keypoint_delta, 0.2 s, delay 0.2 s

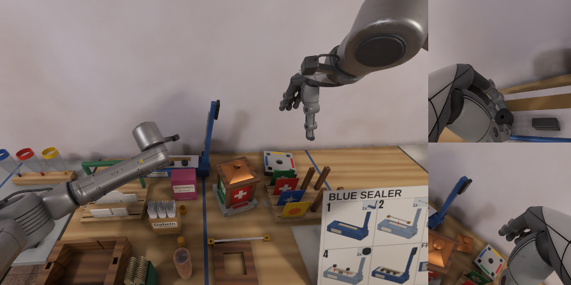R 192 258 389, 0 100 0, -10 0 100, 104, tips 9 -10 133, 25 112 135, 7 113 135, -11 113 131. L -241 578 567, 0 100 -1, 51 0 -86, 18, tips 16 -35 133, 25 -71 135, 6 -67 135, -11 -46 60. Base. Head -6 40. Camera 668, 0 65 76, 100 0 0

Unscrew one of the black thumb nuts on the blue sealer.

R500500500 L500503499498501497501500508t500501500i500499500m500499500r500501501 B500500500
